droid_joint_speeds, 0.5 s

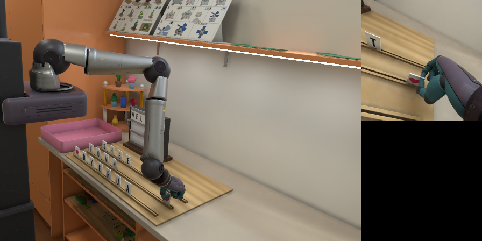R joints 23 95 -26 91 -45 -65 40, 431 -213 48, 11 23 -97, 99 -9 9, 0, tips 18 37 105, 20 52 107, 6 44 72, -10 40 64, -21 39 57. Torso joints 963. Base. Camera -298 -1041 696, 64 71 -28, 75 -65 8

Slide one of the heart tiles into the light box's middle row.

[-0.18, -0.41, -0.04, 0.38, -0.05, 0.02, 0.07, 1.00, 0.001, 0.007, -0.004, 0.001, -0.004, -0.003, 0.000, 0.000, -0.009, 0.000, 0.000, -0.009, 0.001, 0.001, -0.005, -0.001, 0.000, 0.000, 0.000]
